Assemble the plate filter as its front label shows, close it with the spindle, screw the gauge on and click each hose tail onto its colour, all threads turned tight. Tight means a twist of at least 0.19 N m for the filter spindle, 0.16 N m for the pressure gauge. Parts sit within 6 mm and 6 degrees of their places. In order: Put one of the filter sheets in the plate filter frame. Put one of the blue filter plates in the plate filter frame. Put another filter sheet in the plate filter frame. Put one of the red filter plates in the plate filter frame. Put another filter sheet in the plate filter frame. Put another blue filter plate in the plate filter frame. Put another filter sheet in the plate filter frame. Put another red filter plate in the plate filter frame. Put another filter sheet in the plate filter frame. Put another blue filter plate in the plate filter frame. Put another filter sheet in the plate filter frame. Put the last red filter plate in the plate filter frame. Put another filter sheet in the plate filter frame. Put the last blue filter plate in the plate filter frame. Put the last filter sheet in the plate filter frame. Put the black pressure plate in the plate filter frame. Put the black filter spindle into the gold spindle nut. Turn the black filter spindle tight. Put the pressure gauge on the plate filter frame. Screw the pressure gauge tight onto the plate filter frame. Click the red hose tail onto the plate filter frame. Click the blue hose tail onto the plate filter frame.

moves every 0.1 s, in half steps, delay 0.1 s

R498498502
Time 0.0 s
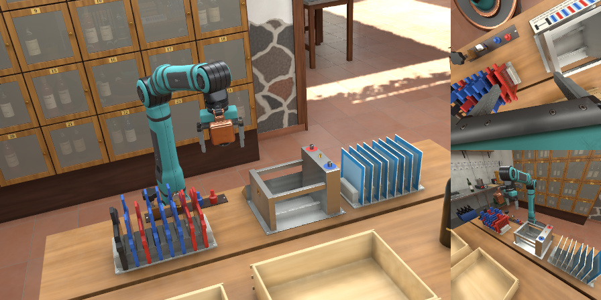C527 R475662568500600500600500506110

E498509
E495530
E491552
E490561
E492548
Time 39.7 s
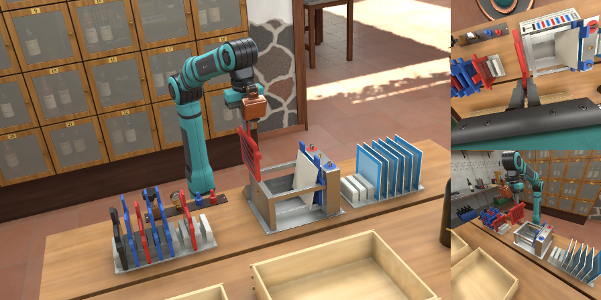C527 R496647566499600500596501527008

R621528535
R615534535
R605534533
R582528525
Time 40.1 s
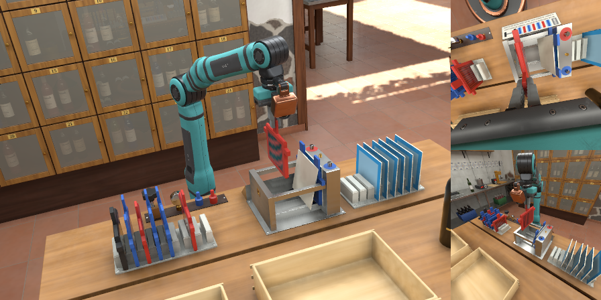C527 R520651573500600500596501527008

R559522518
R530512510
hold
hold
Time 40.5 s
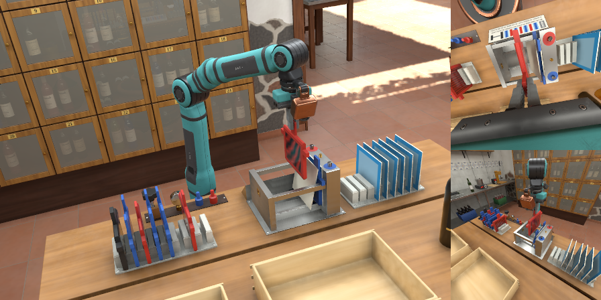C527 R532656576500600500596500527008

R498496501
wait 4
R495496503
hold
hold
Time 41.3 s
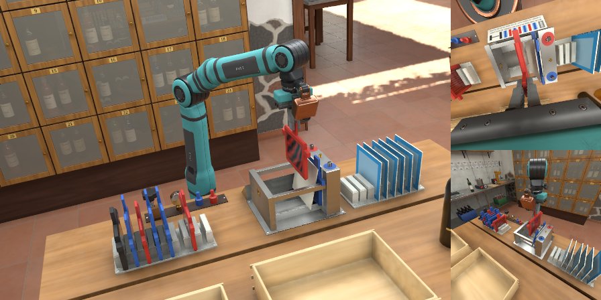C527 R533656576500600500596500527008

hold
R498514501
R498536501
R498560501
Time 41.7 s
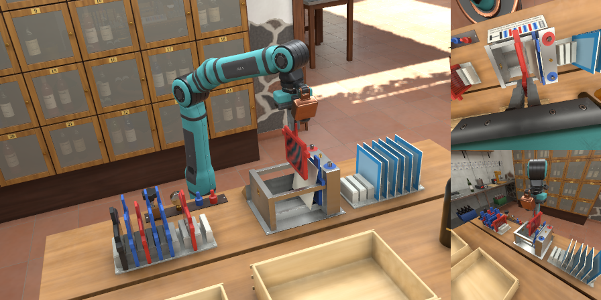C527 R533658576500600500596500527008

R497574503
R497590503
R498600501
R501590502
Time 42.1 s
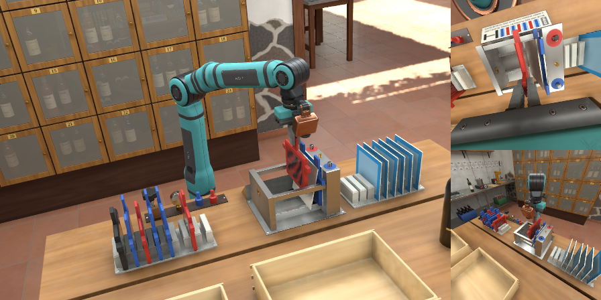C527 R533670576500600500596500527008

R505568504
R518538509
R528516512
R536502512
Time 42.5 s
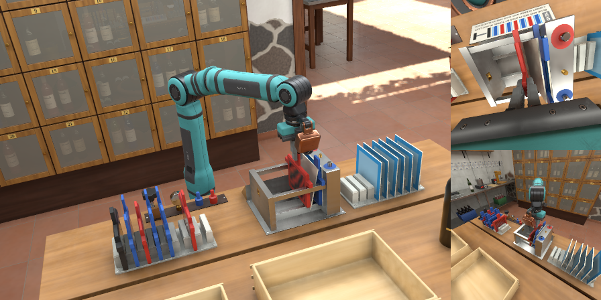C527 R534684577500600500596500526008

R534498511
R523496508
hold
hold
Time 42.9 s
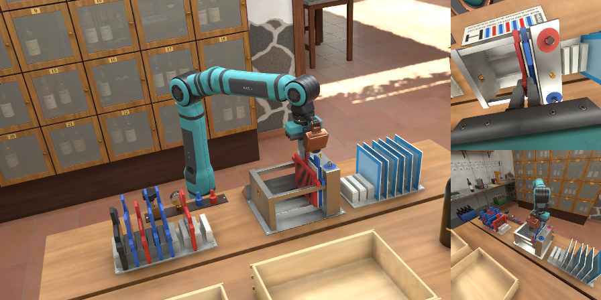C527 R540685578500600500596500527008

hold
R498498501498500499512
hold
hold
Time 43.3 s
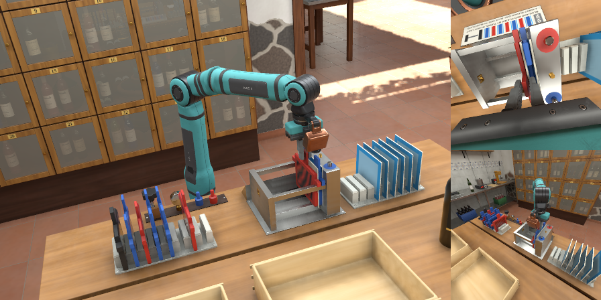C527 R541685578500600499596500527020

hold
R497486503
R497468503
R501448502502500501500
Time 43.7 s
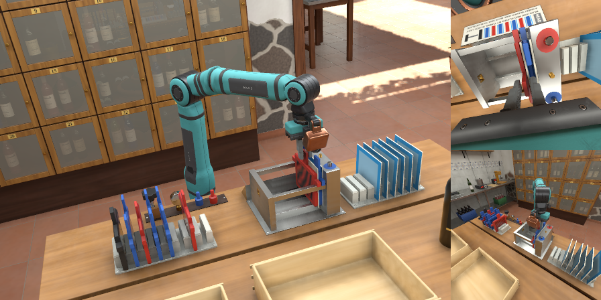C527 R541684578500600499596500527020

R510438503
R529444506
R555464511
R585484517
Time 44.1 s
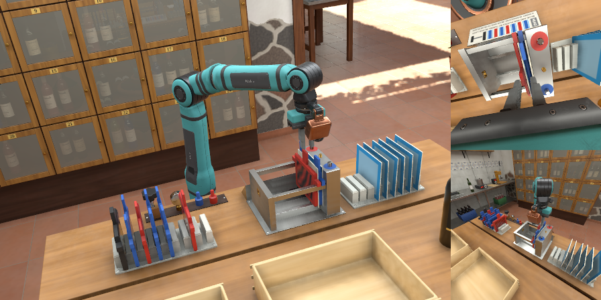C527 R542675579500600500596500526020

R607498519
R621504520
R625504522
R625504522
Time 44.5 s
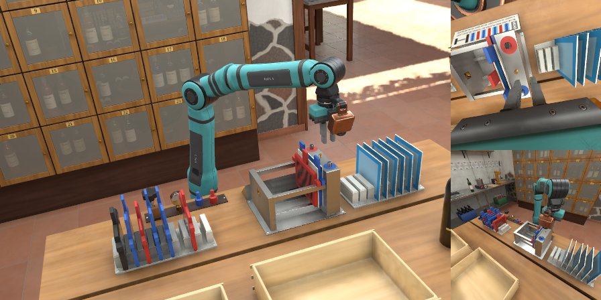C527 R563674582499600500596501527020

R625504522
R616510521
R604520520
R579538515
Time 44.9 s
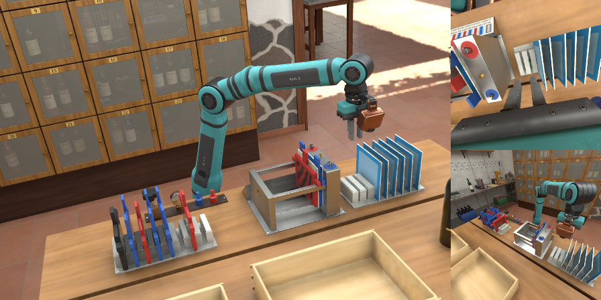C527 R585676585499600500596501527020

R549562509
R523574506
R507572504
R499560504
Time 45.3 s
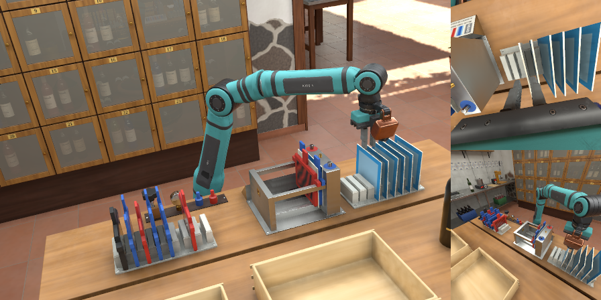C527 R594687587499600500596501527020

R498552501
R498536501
R498518501
hold
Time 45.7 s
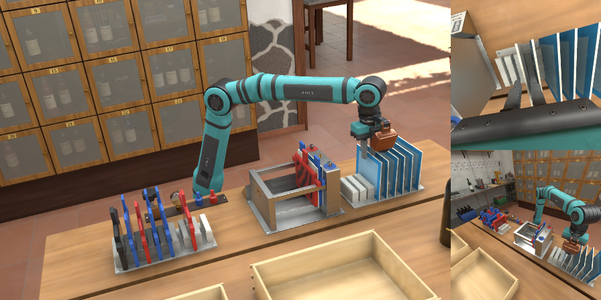C527 R594696587500600500596500527020

hold
hold
R498496501500500500480
hold
hold
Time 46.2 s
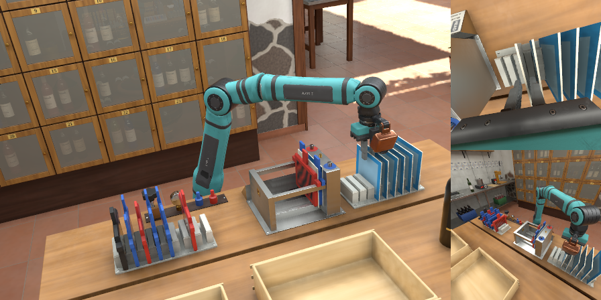C527 R594696587500600500596500527007

hold
R499486502
R499468502
R497440503
